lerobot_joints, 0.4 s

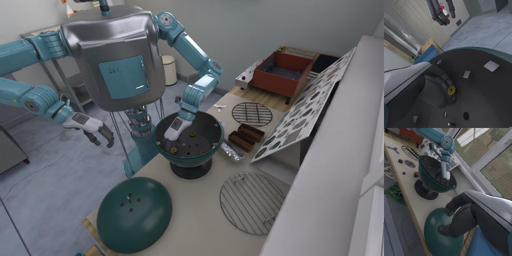R joints 105 54 -108 113 88 -35 3, 479 -139 1003, 6 8 -99, 54 84 10, 33, tips 15 23 124, 23 71 125, 7 71 125. L joints 53 31 -49 92 67 -66 -19, 522 101 910, 0 -5 -100, -49 87 -4, 25, tips 15 -29 123, 24 -69 125, 6 -69 125. Torso joints 326. Base. Camera 1033 8 1492, -69 23 -68, 36 93 -5
{"right_j1.pos": 105.0, "right_j2.pos": 53.9, "right_j3.pos": -108.4, "right_j4.pos": 113.4, "right_j5.pos": 88.4, "right_j6.pos": -34.8, "right_j7.pos": 2.5, "right_grip.pos": 34, "right_thumb_x.pos": 14.6, "right_thumb_y.pos": 22.9, "right_thumb_z.pos": 124.1, "right_index_x.pos": 23.3, "right_index_y.pos": 70.9, "right_index_z.pos": 125.3, "right_middle_x.pos": 6.9, "right_middle_y.pos": 71.0, "right_middle_z.pos": 124.9, "left_j1.pos": 53.0, "left_j2.pos": 31.5, "left_j3.pos": -49.2, "left_j4.pos": 91.9, "left_j5.pos": 67.3, "left_j6.pos": -65.9, "left_j7.pos": -19.0, "left_grip.pos": 26, "left_thumb_x.pos": 15.4, "left_thumb_y.pos": -29.0, "left_thumb_z.pos": 123.4, "left_index_x.pos": 24.0, "left_index_y.pos": -69.2, "left_index_z.pos": 125.2, "left_middle_x.pos": 5.7, "left_middle_y.pos": -69.5, "left_middle_z.pos": 125.0, "t1.pos": 325.7, "forward.pos": 0.0, "left.pos": 0.0, "turn_left.pos": 0.0}

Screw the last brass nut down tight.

{"right_j1.pos": 105.2, "right_j2.pos": 54.0, "right_j3.pos": -108.3, "right_j4.pos": 113.4, "right_j5.pos": 88.5, "right_j6.pos": -35.0, "right_j7.pos": 2.5, "right_grip.pos": 34, "right_thumb_x.pos": 14.7, "right_thumb_y.pos": 22.8, "right_thumb_z.pos": 124.1, "right_index_x.pos": 23.3, "right_index_y.pos": 71.2, "right_index_z.pos": 125.3, "right_middle_x.pos": 6.9, "right_middle_y.pos": 71.1, "right_middle_z.pos": 124.8, "left_j1.pos": 44.7, "left_j2.pos": 23.8, "left_j3.pos": -46.9, "left_j4.pos": 105.8, "left_j5.pos": 22.9, "left_j6.pos": -83.1, "left_j7.pos": 43.2, "left_grip.pos": 26, "left_thumb_x.pos": 15.4, "left_thumb_y.pos": -28.8, "left_thumb_z.pos": 124.4, "left_index_x.pos": 24.0, "left_index_y.pos": -66.1, "left_index_z.pos": 125.1, "left_middle_x.pos": 6.7, "left_middle_y.pos": -67.0, "left_middle_z.pos": 125.4, "t1.pos": 324.6, "forward.pos": 0.0, "left.pos": 0.1, "turn_left.pos": 0.0}
